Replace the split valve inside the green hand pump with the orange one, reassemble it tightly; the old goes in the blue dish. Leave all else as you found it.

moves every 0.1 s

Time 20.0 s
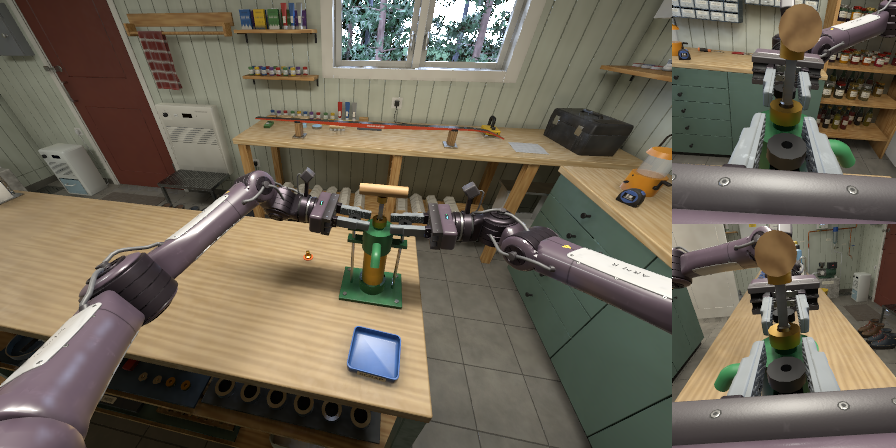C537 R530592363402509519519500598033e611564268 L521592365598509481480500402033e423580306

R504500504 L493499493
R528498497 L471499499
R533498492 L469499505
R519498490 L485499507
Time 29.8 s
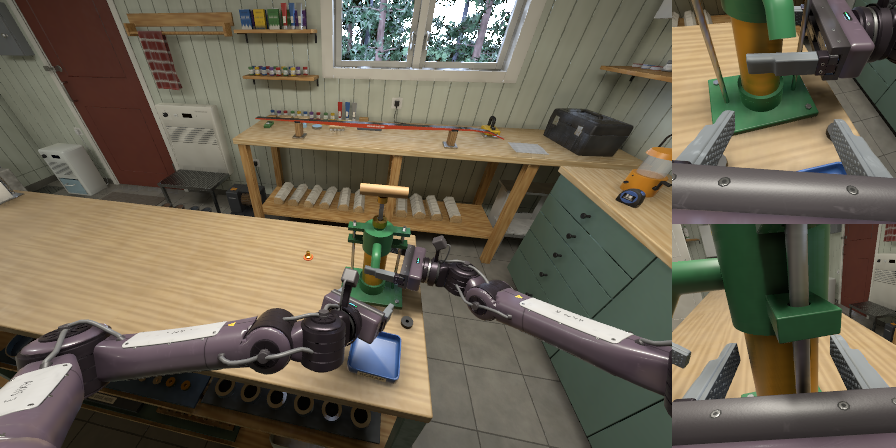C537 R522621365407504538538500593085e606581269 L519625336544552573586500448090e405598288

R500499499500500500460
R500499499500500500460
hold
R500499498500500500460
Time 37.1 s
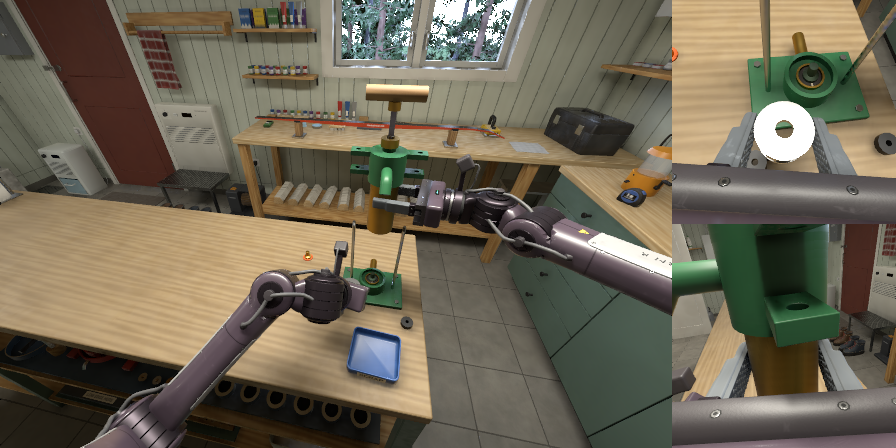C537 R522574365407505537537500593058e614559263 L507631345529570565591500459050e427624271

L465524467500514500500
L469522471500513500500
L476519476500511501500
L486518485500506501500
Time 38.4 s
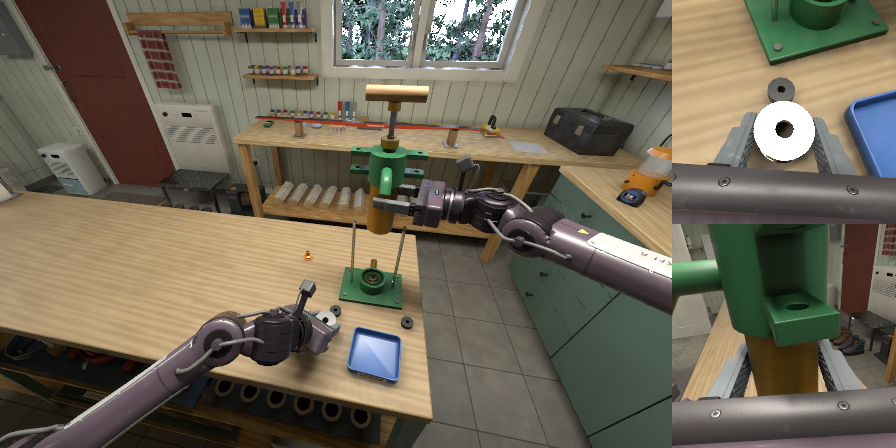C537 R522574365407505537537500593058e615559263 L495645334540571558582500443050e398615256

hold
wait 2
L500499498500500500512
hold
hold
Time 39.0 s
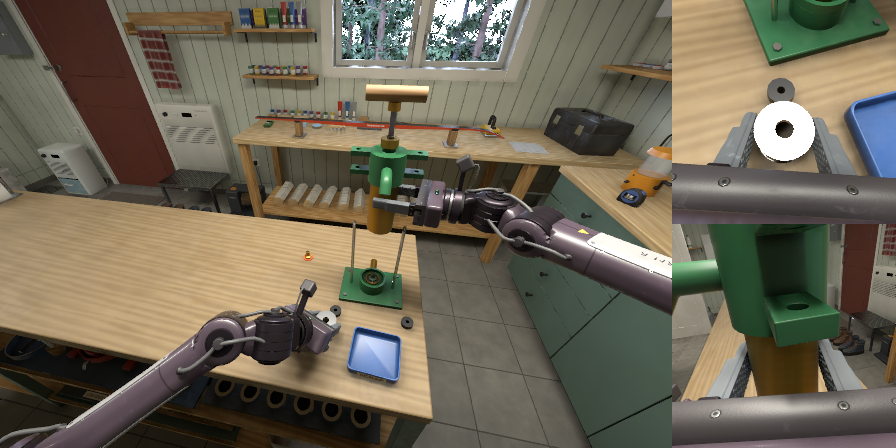C537 R522574365407505537537500593058e615559263 L495645334540571558582500443054e399616257

hold
hold
hold
L500490498500499500500
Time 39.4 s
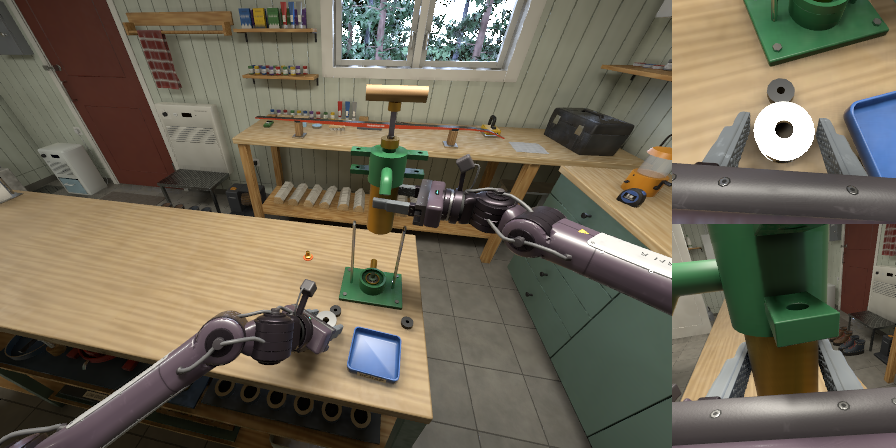C537 R522574365407505537537500593058e615559264 L495645334540571558582500443062e399616257

L501474499500496500500
L506468504501493500500
L515474512501492500500
L526482522500492500468
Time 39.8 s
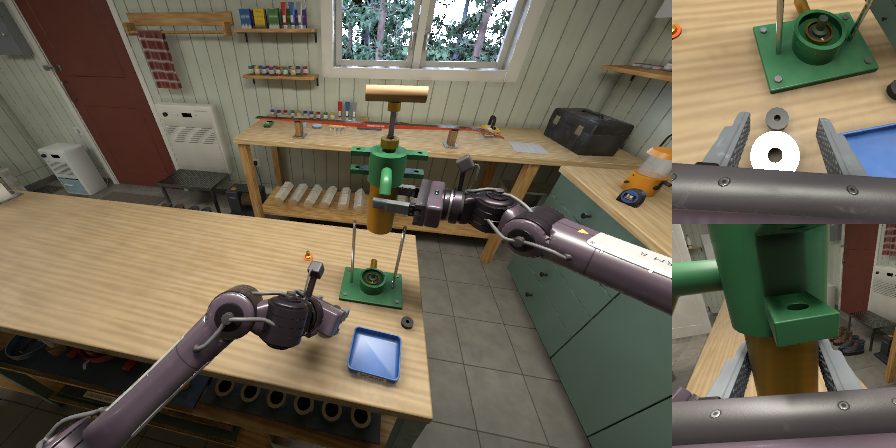C537 R522574365407505537537500593058e615559264 L502633340533571563588500453062e416622266

L534487529500492500500
L538489531500492500500
L538490531500491500500
L535490529500491500500
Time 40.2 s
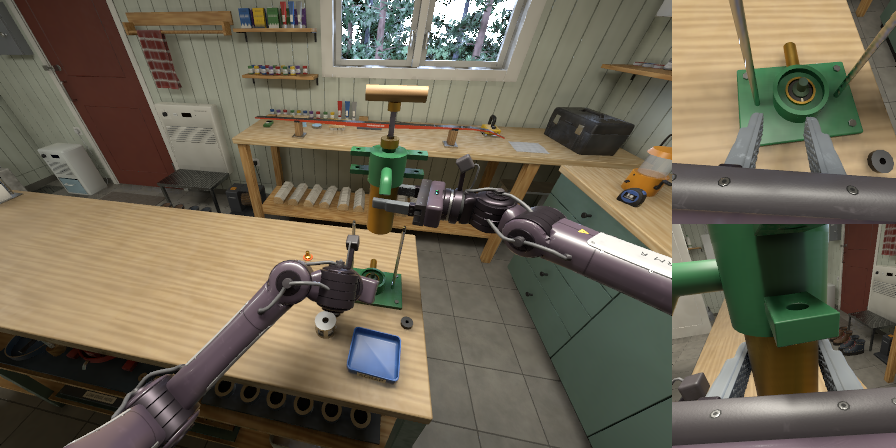C537 R522574365407505537537500593058e614559263 L517630353525571565593500464031e431621277

L529491525501493500500
L519494516501496499500
L507496506501498499500
hold
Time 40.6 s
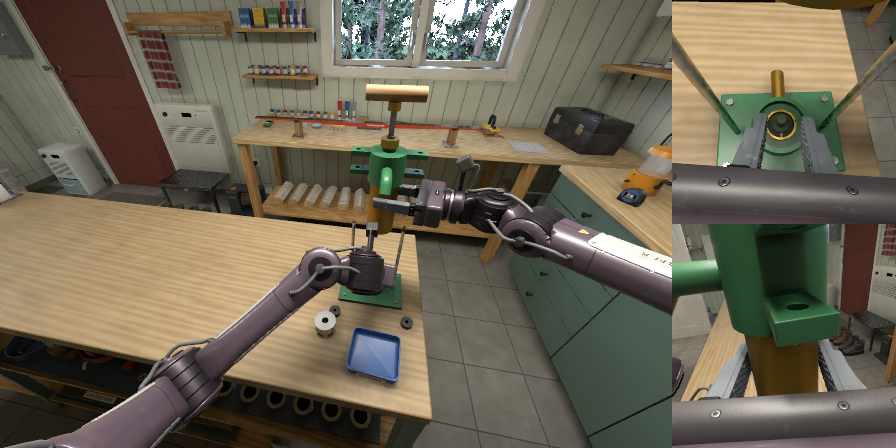C537 R522574365407505537537500593058e614559263 L524628359522571567595500469030e438616286

hold
hold
hold
L501509505
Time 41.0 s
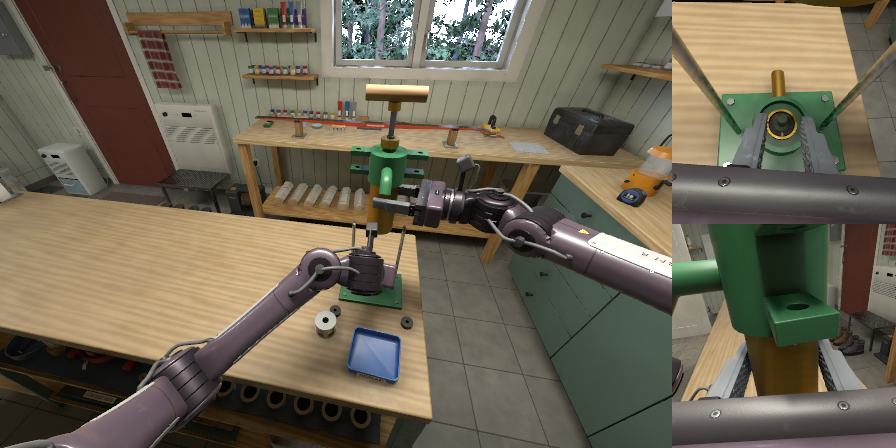C537 R522574365407505537537500593058e614559263 L524628360522571567595500469030e438615286

L503518512
L502520512e494485514
L501516508500500500500e496489510
L499508503
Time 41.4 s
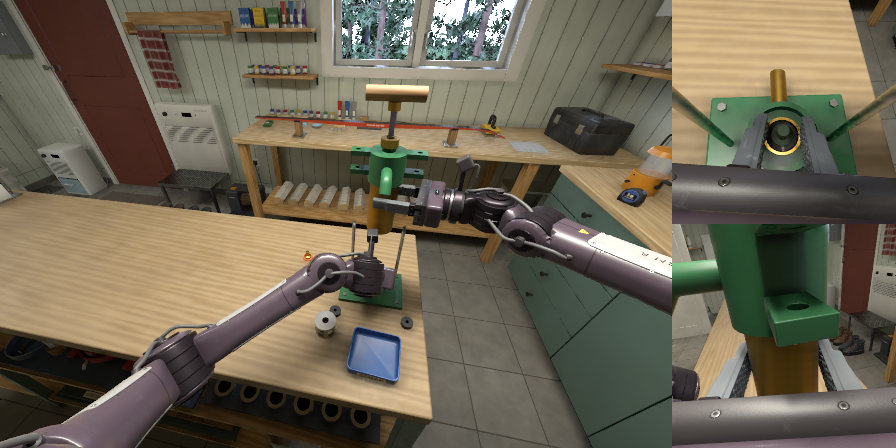C537 R522574365407505537537500593058e614559263 L526637365521571567595500469030e435610290

hold
L499498497
L499498497500500500470
hold
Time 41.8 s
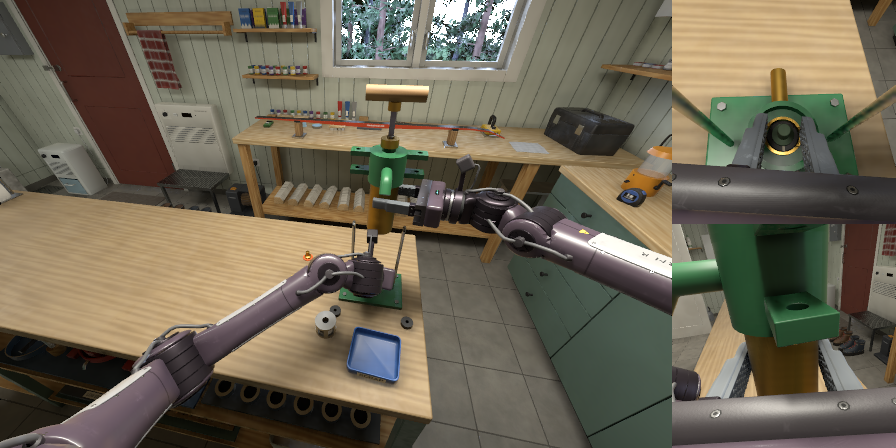C537 R522574365407505537537500593058e614559263 L525637365521571567595500469030e435610290

L499499498
hold
hold
hold
hold
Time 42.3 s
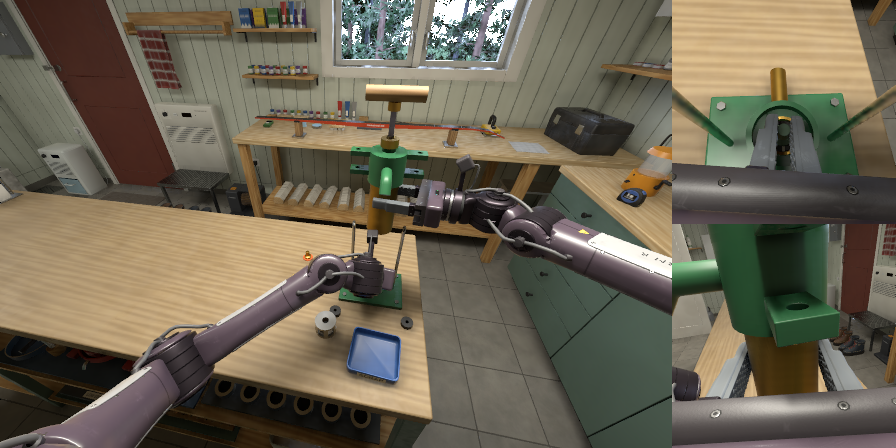C537 R522574365407505537537500593058e614559263 L525637365521571567595500469011e435610290

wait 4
L499497498
hold
hold
hold
L498485495
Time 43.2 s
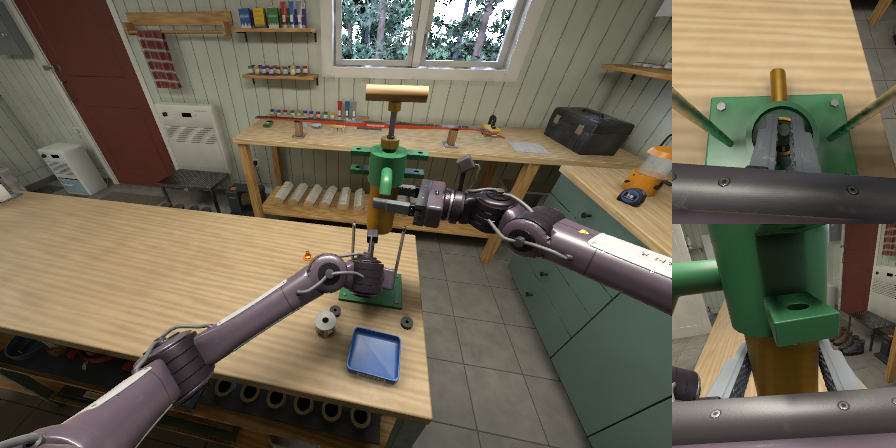C537 R522574365407505537537500593058e614559263 L526637365521571567595500469011e435610290

L496474491500501499500
L493481478500504499500
L490493465500506500500
L490499454500507501500
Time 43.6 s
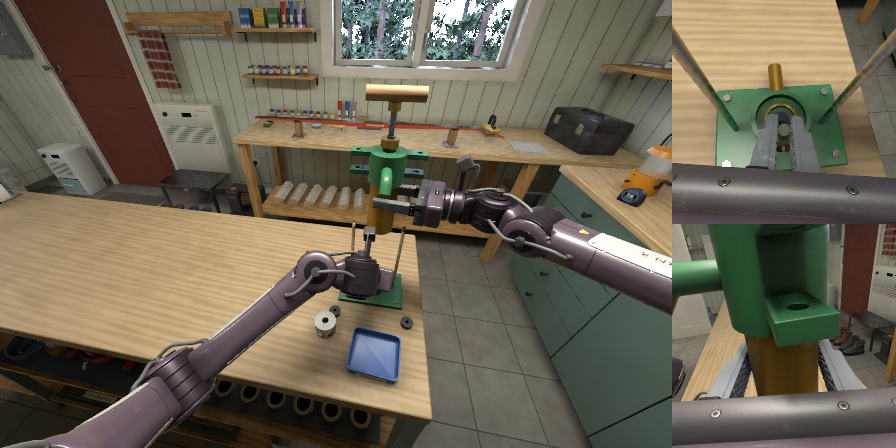C537 R522574365407505537537500593058e614559263 L523630356526571566593500464011e435616284

L492501447500509500500e487516476
L496501443501510500500
L500502442500510500500
L502503444500509500500
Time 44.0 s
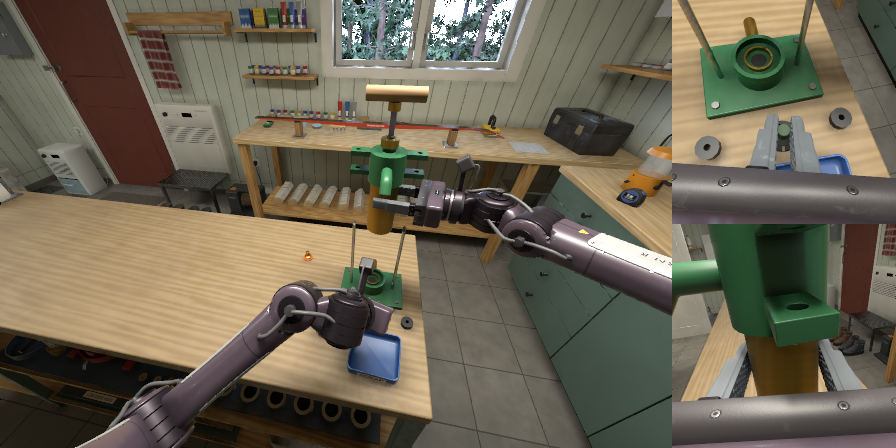C537 R522574365407505537537500593058e614559263 L521631333535571562587500451011e430624272

L502504448500509500500
L502509463500508500500
L501513480500505500500
L499509492499503500500
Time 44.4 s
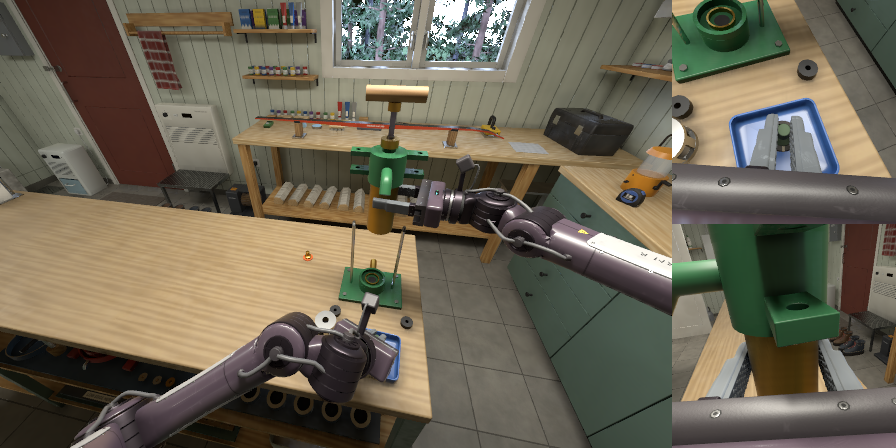C537 R522574365407505537537500593058e614559264 L522635318541570558582500442011e420621272

hold
L499500497500500500500
L499499497
hold
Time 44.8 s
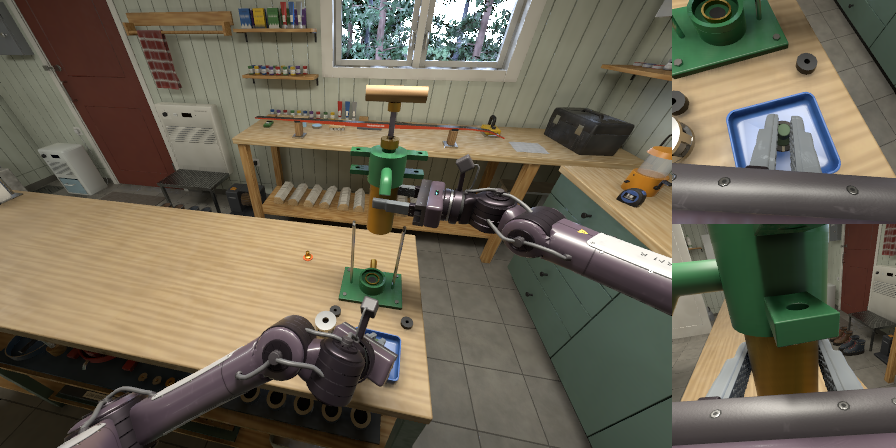C537 R522574365407505537537500593058e614559263 L522636317541571557581500441011e419621272

L500500498
L500509498
L500519498
L498520500e481469527
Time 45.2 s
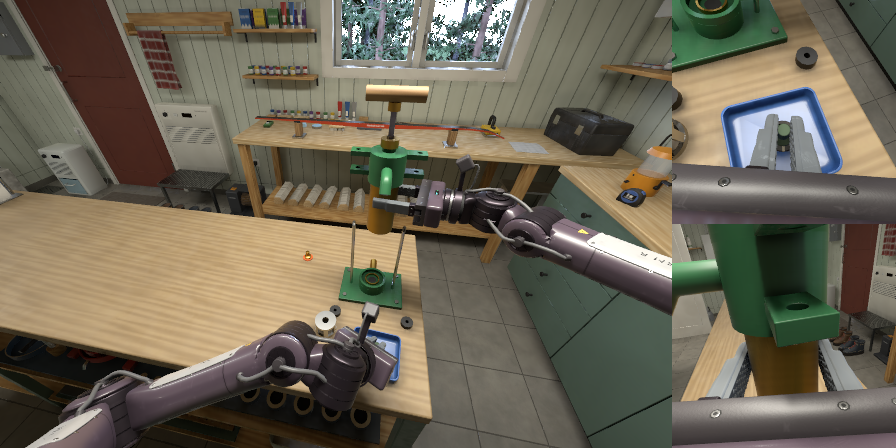C537 R522574365407505537537500593058e614559264 L523640316541571557581500442011e414615277

L498515499e488478519
L499507498e495492508
Le499500501
hold
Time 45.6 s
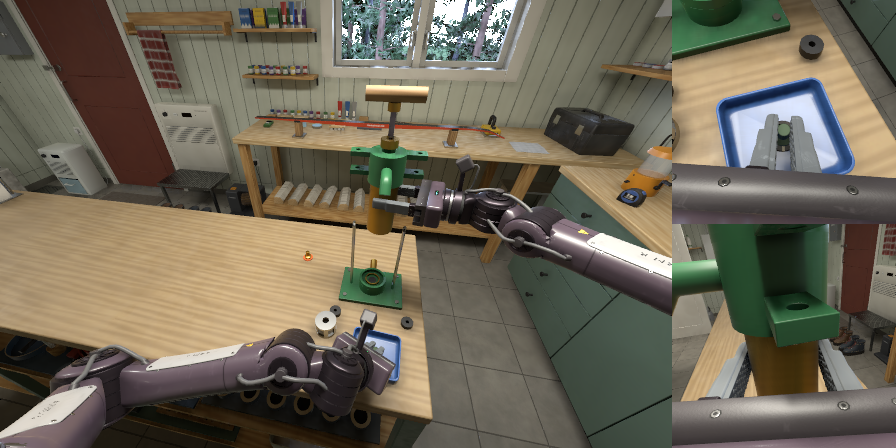C537 R522575365407505537537500593058e614559263 L522645317541571557581500441011e411609282

hold
L499499498
hold
L499499498501500500519
hold
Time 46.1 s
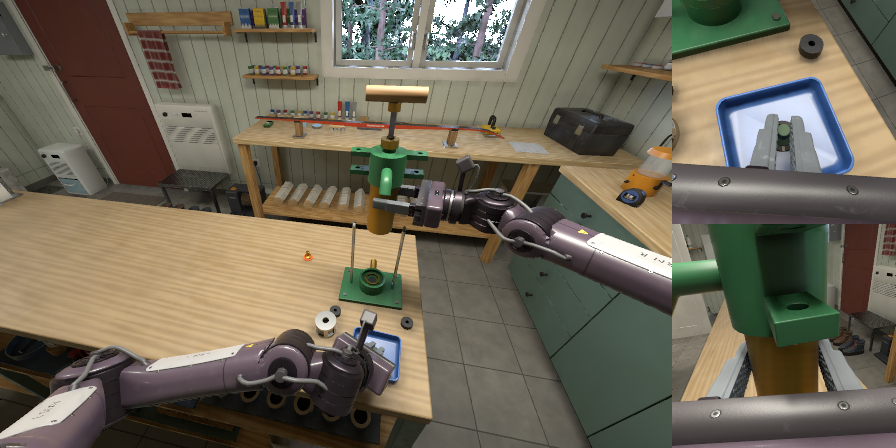C537 R522575365407505537537500593058e614559263 L522645317541571557581500441011e411609282

hold
hold
hold
hold
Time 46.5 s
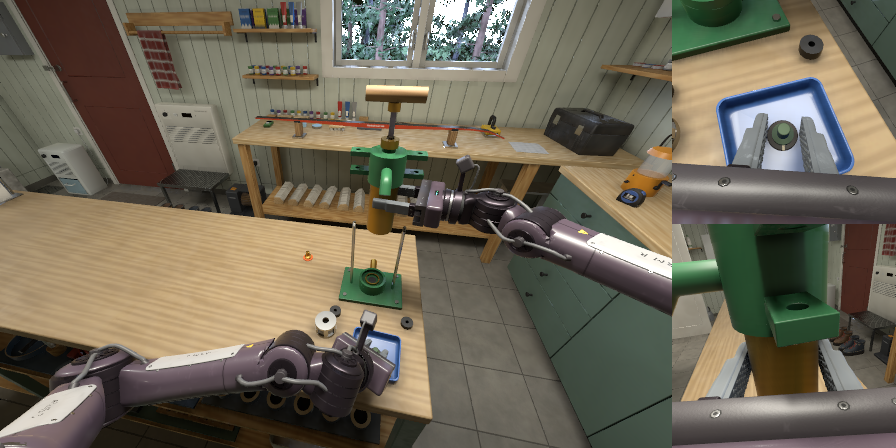C537 R522575365407505537537500593058e614559263 L522645317541571558581500441030e411608283

L500491498
L500475499500499500500
L494470506500497499500
L486479517500496500500
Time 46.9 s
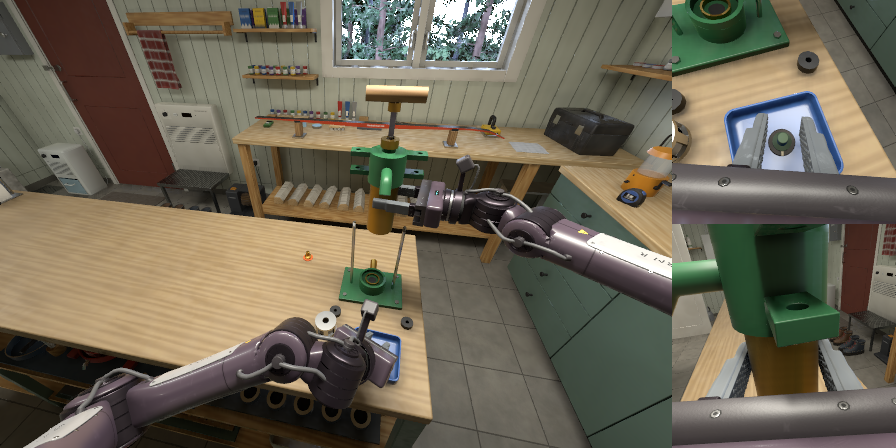C537 R522575365407505537537500593058e614559263 L522637318541571558582500443030e417618275

L479488528500496500500
L473496538500495500500
L470500543501495500500
L471500544501496500500
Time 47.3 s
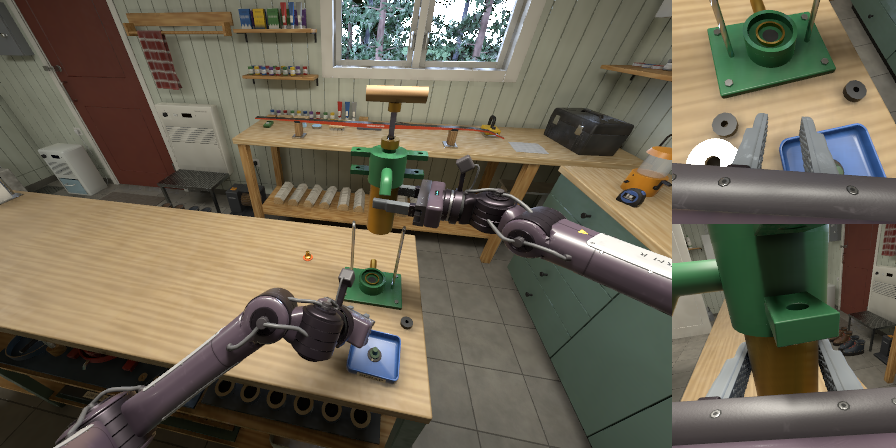C537 R522575365407505537537500593058e614559264 L511635334537571560586500448030e416619272

L470499543500496500500
L471499542500496500500e489487512
L471500542501496500500
L471500543501496500500
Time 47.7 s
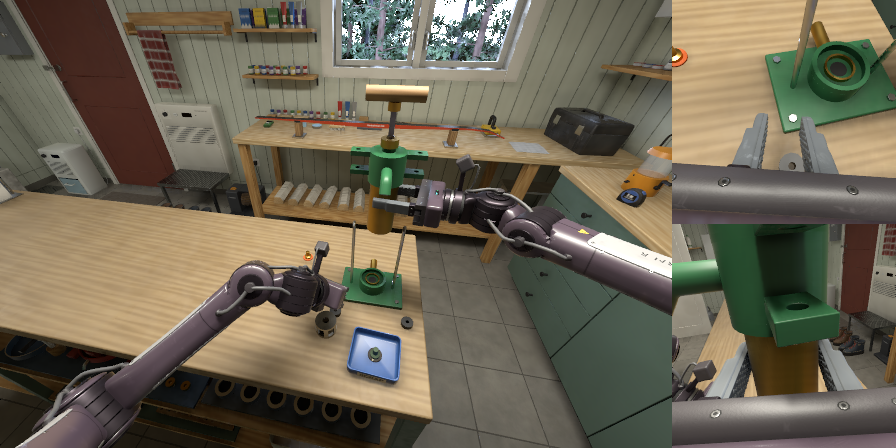C537 R522574365407505537537500593058e614559263 L499635354533571563589500454030e410614276

L471500543500496500500
L471499542500495500500
L471500542501496500500
L470500542501496500500
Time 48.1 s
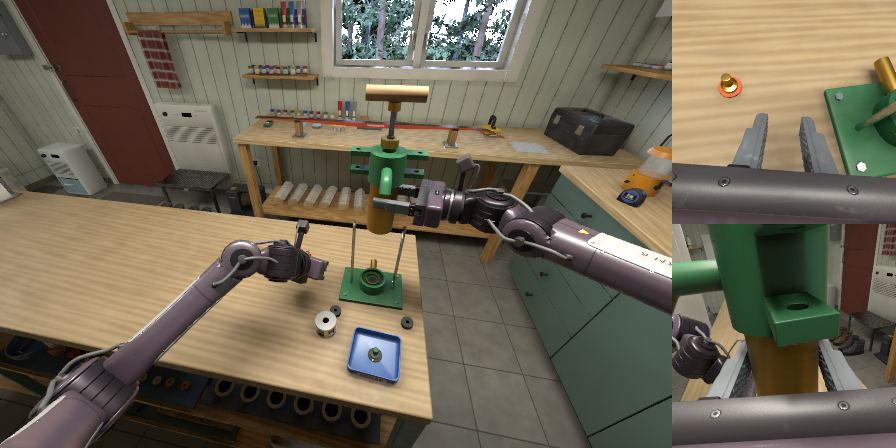C537 R522574365407505537537500593058e615559263 L486636374529571564591500459030e409610280

L472500539501496500500
L477499533500497500500
L485499521500498500500
L494498508
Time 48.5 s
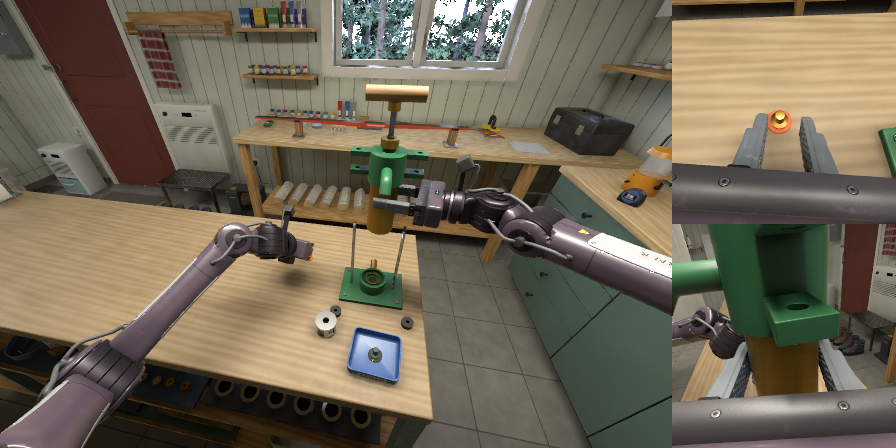C537 R522574365407505537537500593058e615559263 L476637390526571566593500463030e411606284

hold
hold
hold
hold
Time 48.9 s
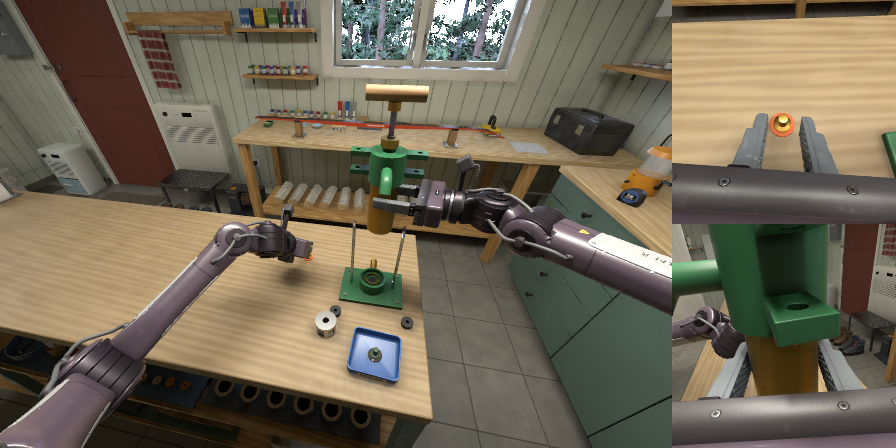C537 R522574365407505537537500593058e615559263 L476637390526571566593500464030e411606284

hold
hold
L500499497
hold
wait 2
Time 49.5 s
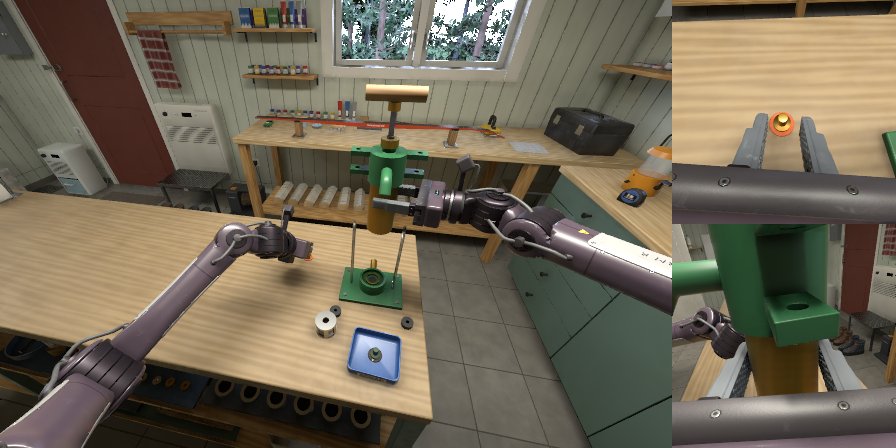C537 R522574365407505537537500593058e615559263 L476637390526571566593500464030e411606284

L502507505
L505516512
L505519511
L503515508
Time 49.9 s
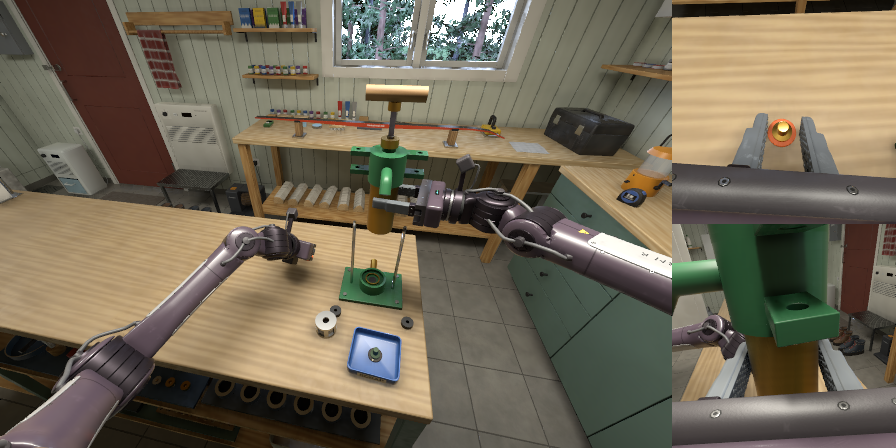C537 R522574365407505537537500593058e615559263 L478643395526571566593500464030e414607286

L501508502
hold
L500498497
L500497498501499500470
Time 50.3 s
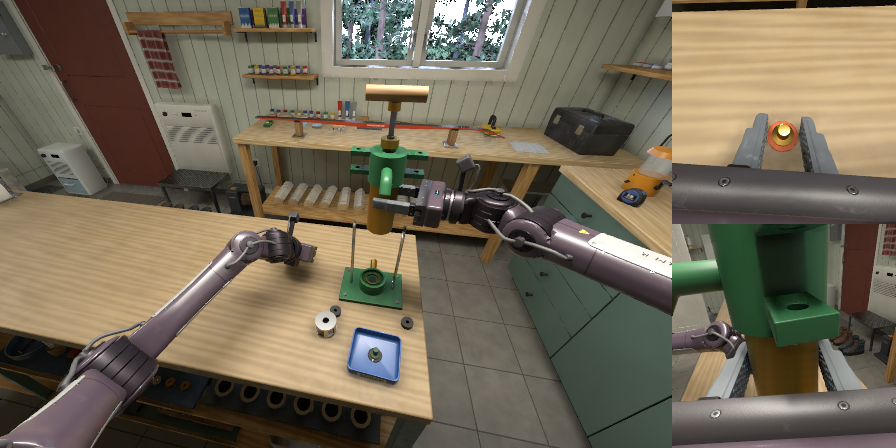C537 R522574365407505537537500593058e615559263 L478646396526571566593500464030e415607286

L500498498
hold
hold
hold
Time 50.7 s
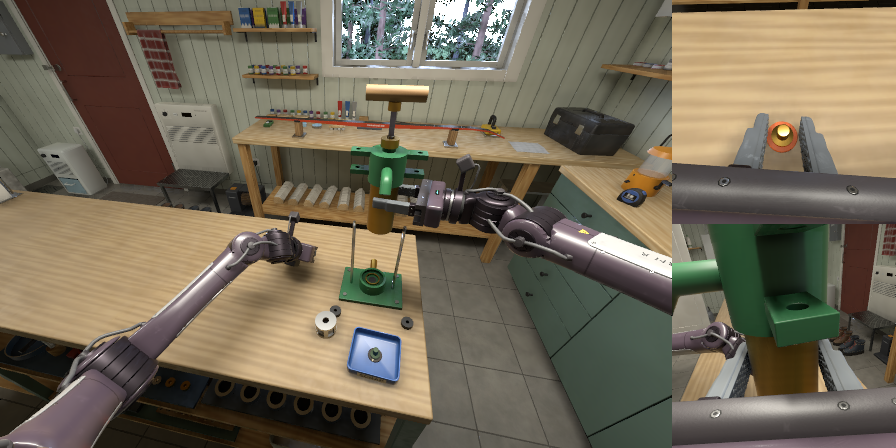C537 R522574365407505537537500593058e615559263 L478646396525570566593500464021e415607286

hold
hold
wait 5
L500497498
hold
